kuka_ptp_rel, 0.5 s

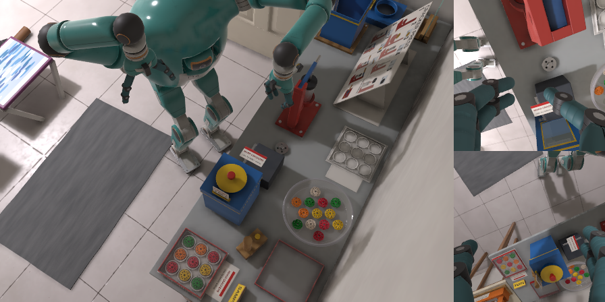R joints 24 142 40 88 -35 114 128, 336 -282 448, 0 0 -100, 0 100 0, 126, tips 0 -75 146, 12 74 147, -12 74 147. L joints 132 56 -80 93 -67 96 67, 495 86 241, 0 0 -100, 100 0 0, 36, tips 0 27 145, 12 -26 147, -12 -26 147. Torso joints 396. Base. Camera 1045 -476 1440, -37 23 -90, 57 82 -2

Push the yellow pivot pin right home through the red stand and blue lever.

R: PTP_REL {A1 0.04, A2 0.08, A3 0.03, A4 0.03, A5 0.07, A6 -0.01, A7 0.09}
L: PTP_REL {A1 -0.01, A2 0.14, A3 0.02, A4 0.14, A5 0.02, A6 -0.02, A7 0.01}
L: GRIP(35.9)
SET_base({forward 5.8, left -28.7, turn_left 2.23})
